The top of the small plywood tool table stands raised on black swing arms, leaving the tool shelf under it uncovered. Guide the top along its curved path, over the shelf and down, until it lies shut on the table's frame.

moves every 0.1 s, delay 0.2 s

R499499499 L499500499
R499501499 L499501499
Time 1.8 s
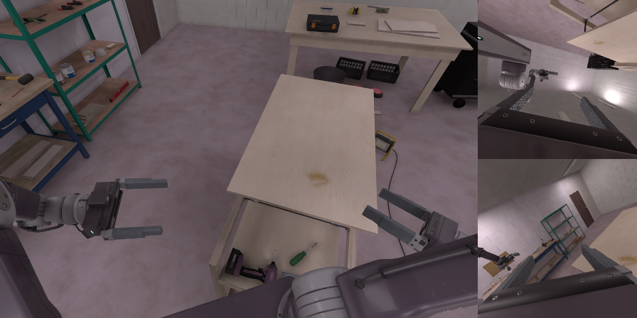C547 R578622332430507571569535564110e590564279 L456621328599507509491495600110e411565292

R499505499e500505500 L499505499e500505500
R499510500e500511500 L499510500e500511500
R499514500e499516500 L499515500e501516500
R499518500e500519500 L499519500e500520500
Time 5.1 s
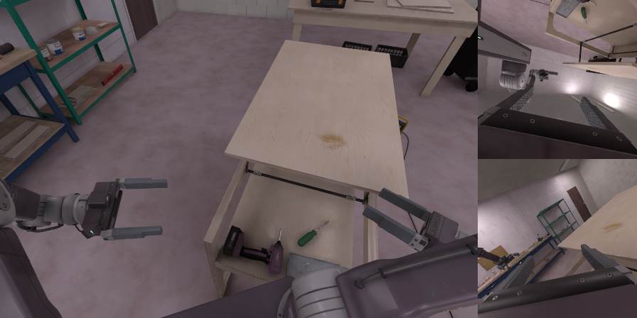C547 R578622332430507571569535563110e590564279 L456621328599507509492495600110e411565292

L517515524515496505500
L521519530516496505500
L523520533517496505500
L523520534517495506500
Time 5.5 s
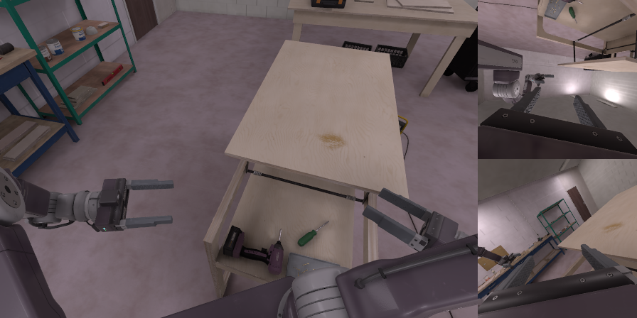C547 R578622332430507572569535563110e590564279 L462626336598510514489478597077e415568297

L523520534517495506500
L523519533517495506500
L523519533517495506500
L523518534517494505500
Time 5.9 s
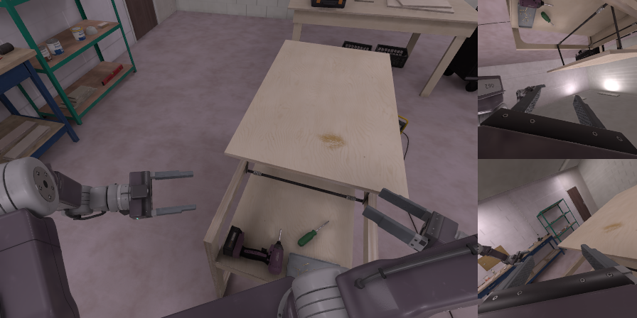C547 R578622332430507572569535563110e590564279 L471633349597513521487457589077e419572302

L523518534517494505500
L523518534517495506500
L523517534517495506500
L524516534517495506500
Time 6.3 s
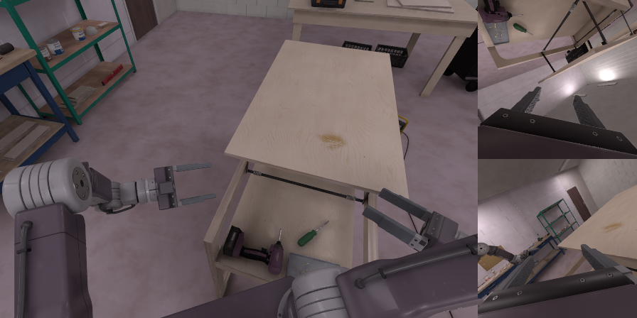C547 R578622332430507572569535563110e590564279 L482641363594514531485435575077e427579309

L524515534518494505500
L524514534518494505500
L524514534517495506500
L525512533517495506500
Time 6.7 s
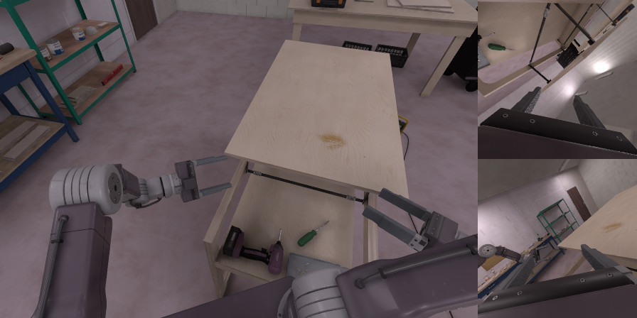C547 R577622332430507572569535563110e590564279 L494649379591511541487415552077e437591315

L524510532517495505500
L522508529517494505500
L519504525517494506500
L516501522517495506500
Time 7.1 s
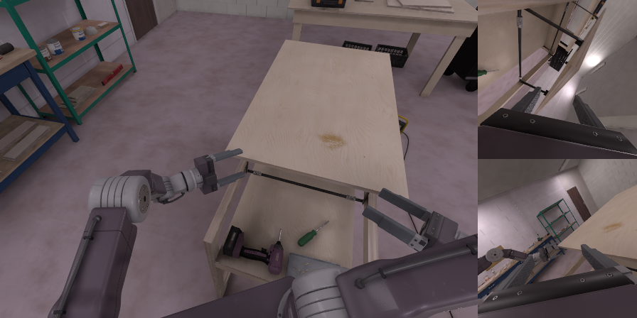C547 R577622332430507572569535563110e590564279 L503654391588508547492406532077e444600317

L512500517516495505500
L509499512514496504500
L504498506509497502500
hold
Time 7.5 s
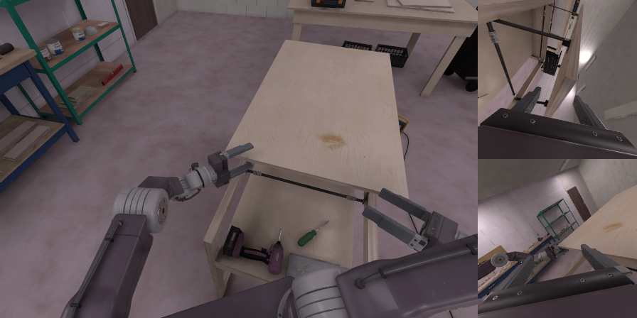C547 R577622332430507572569535563110e590564279 L512656401584502555499400505077e450612318

hold
hold
hold
hold
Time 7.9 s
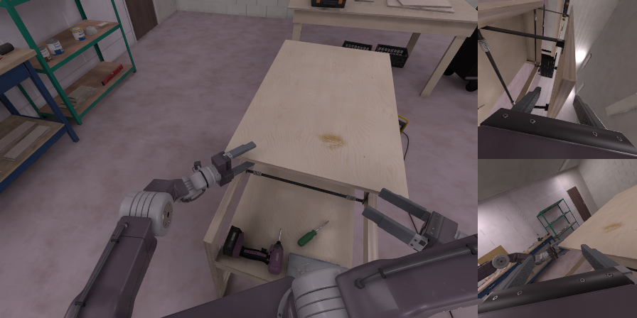C547 R577622332430507571569536563110e590564279 L512655402583500556500400500077e451612318

hold
L499498499
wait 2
L499499499
hold
L499499499500500500460
L499499499500500500460
L499499499500500500460
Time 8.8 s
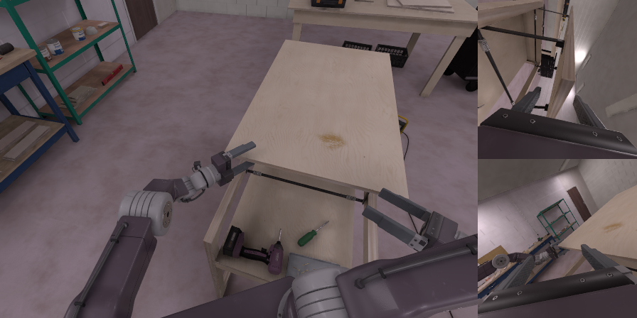C547 R577622332430507571569535563110e590564279 L512655402583500556500400500077e451612318

L499499499500500500460
L499499499500500500463
hold
hold
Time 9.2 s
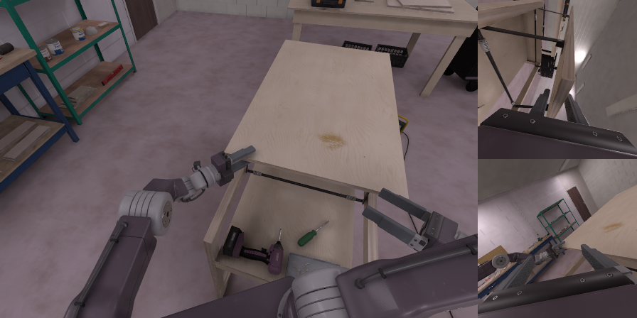C547 R577622332430507571569535563110e590564279 L512655402583500556500400500037e451612318

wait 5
L500497499
hold
hold
L499497496
L498497493
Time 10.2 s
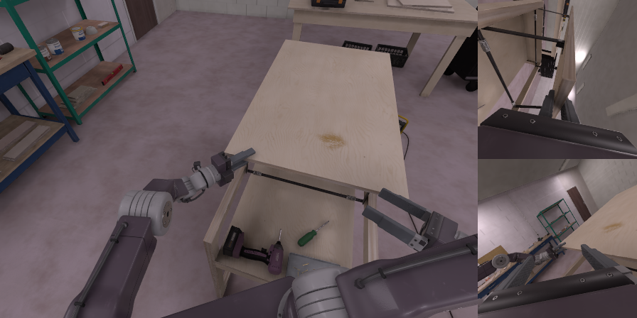C547 R577622331430507571569536563110e590564278 L512655402583500556500400500016e451612317

L496497489
L495496485
L493496480
L492496476
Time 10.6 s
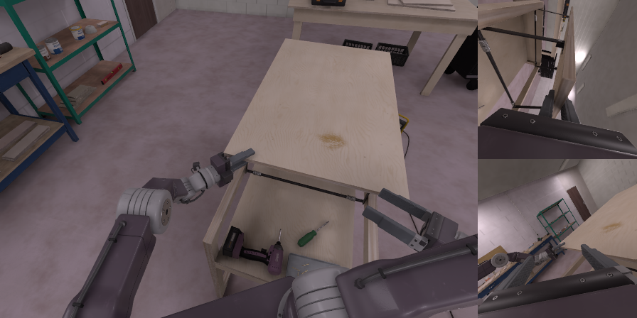C548 R577623330430507571569536563110e589564276 L511655399582500557500400500016e450609315

L491496474
L490497472
L490498471
L490500470
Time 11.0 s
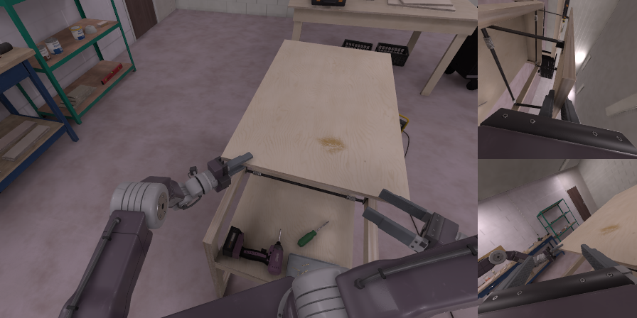C548 R577622330430507571569536563110e589564276 L509655394582500558500400500017e450604316

L488502467
L487505463
L485509458
L484513455
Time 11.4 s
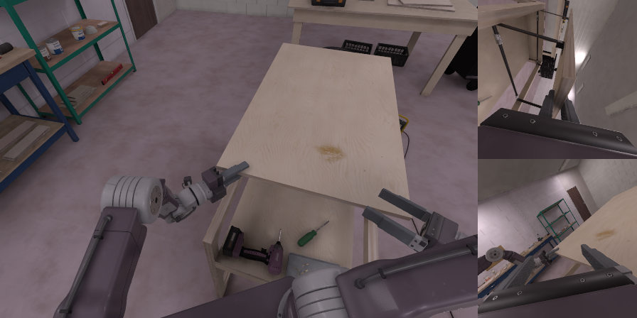C547 R577622331430507571569536563110e589564277 L505655384581500558500400500017e448598316

R498499498 L484519453
L484524454
L485529457
L486533461
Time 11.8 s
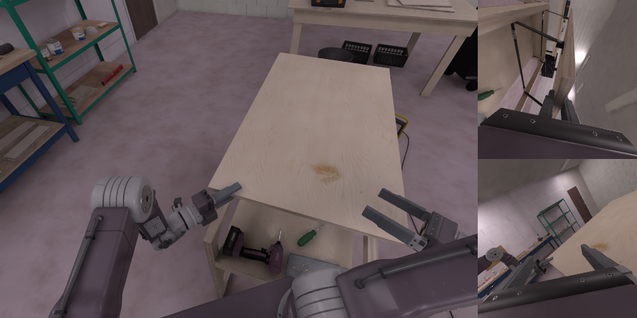C547 R577622331430507571569535564110e589564279 L498663364582500558500400500016e442600317

L487536466
L489537471
L491537477
L492535482
